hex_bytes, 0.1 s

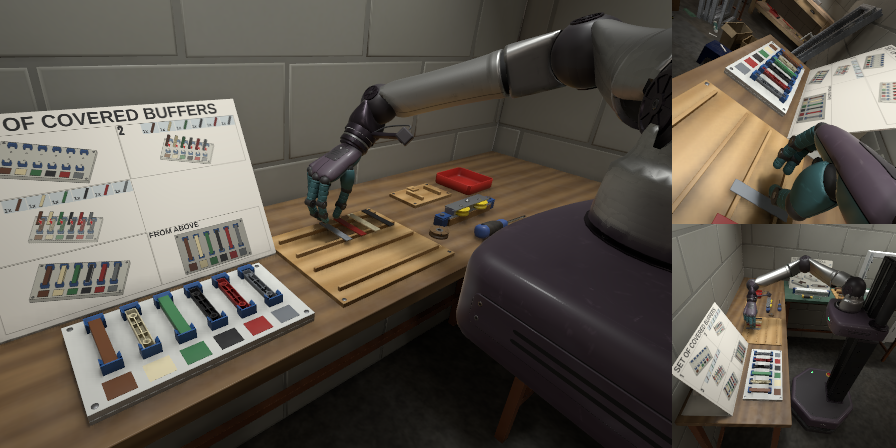R 8 342 727, -4 100 -3, -78 -5 -63, 18, tips 15 30 124, 24 64 126, 6 64 125, -10 40 66, -22 39 59. Base. Camera 398, 3 45 89, 100 -6 0

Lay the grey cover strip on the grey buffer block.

7FB7E2838800800800CFB800800800800800800800800800800800800800800800800800800
